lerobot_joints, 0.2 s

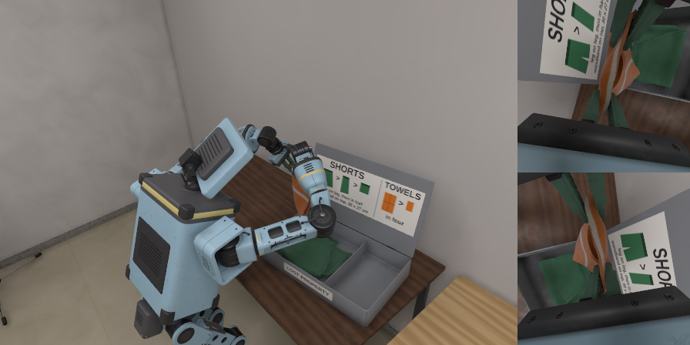R joints 119 35 -68 96 81 -88 -33, 587 -132 389, 44 25 -86, 89 -1 45, 9. L joints 126 11 -77 80 79 -84 -24, 592 -36 388, 44 -26 -86, -89 0 -45, 15. Torso joints 428. Base. Camera -409 -1047 1267, 53 66 -53, 74 -66 -9
{"right_j1.pos": 119.3, "right_j2.pos": 35.0, "right_j3.pos": -67.8, "right_j4.pos": 95.9, "right_j5.pos": 81.1, "right_j6.pos": -88.2, "right_j7.pos": -33.0, "right_grip.pos": 8, "left_j1.pos": 125.7, "left_j2.pos": 10.8, "left_j3.pos": -76.6, "left_j4.pos": 79.9, "left_j5.pos": 79.2, "left_j6.pos": -83.5, "left_j7.pos": -23.6, "left_grip.pos": 14, "t1.pos": 427.7, "forward.pos": 0.0, "left.pos": 0.0, "turn_left.pos": 0.0}

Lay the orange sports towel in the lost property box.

{"right_j1.pos": 119.3, "right_j2.pos": 35.1, "right_j3.pos": -67.8, "right_j4.pos": 96.2, "right_j5.pos": 80.8, "right_j6.pos": -88.3, "right_j7.pos": -32.7, "right_grip.pos": 4, "left_j1.pos": 125.7, "left_j2.pos": 11.1, "left_j3.pos": -76.7, "left_j4.pos": 80.4, "left_j5.pos": 79.0, "left_j6.pos": -83.6, "left_j7.pos": -23.3, "left_grip.pos": 8, "t1.pos": 427.7, "forward.pos": -3.2, "left.pos": -33.8, "turn_left.pos": 0.0}
